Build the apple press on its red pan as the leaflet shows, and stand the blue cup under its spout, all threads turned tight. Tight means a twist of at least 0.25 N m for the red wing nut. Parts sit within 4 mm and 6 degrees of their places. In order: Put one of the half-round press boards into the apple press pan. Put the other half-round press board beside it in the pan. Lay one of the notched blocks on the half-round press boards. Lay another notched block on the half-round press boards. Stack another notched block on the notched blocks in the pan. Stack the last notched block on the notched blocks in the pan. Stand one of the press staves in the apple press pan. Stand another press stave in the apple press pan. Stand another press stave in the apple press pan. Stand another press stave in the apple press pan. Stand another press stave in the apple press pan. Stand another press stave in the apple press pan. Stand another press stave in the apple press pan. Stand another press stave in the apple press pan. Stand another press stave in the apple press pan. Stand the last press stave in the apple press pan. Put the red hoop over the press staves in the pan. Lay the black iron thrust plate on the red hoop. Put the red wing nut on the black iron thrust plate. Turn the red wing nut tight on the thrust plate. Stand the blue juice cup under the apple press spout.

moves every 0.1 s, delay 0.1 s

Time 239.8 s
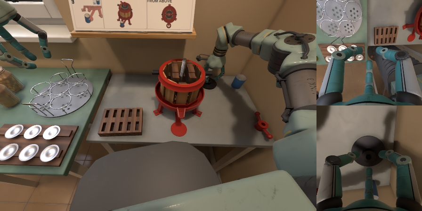C551 R574621399502600504565496576053t500466646i530517646m470517647e590547330 L414549332514599509586484549037t500527646i522487646m477487646e376509265 E489551

R500513499
hold
hold
hold
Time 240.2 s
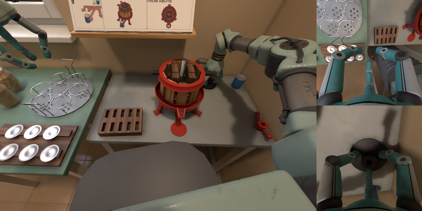C551 R574625399501600504565496576052t500466646i530517646m470517647e590549330 L414548332514599509586484549037t500527646i522487646m477487646e375509266 E489551

Rt500499501
hold
Rt500507501i493496500m507496500
Rt500511500i490494500m511494500
Rt500512500i490494500m511494500
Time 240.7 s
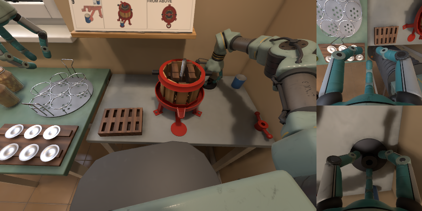C551 R574625399501600504565496576042t500471647i525514647m475515647e590549330 L414549332514599509586483549037t500527646i522487646m477487646e376509266 E489551

R501501499t500506500i495498500m505497500
Rt500510495i487493493m516491492 L501499499
Rt500522488i473484482m530482480
Rt500530481i464479471m539477469
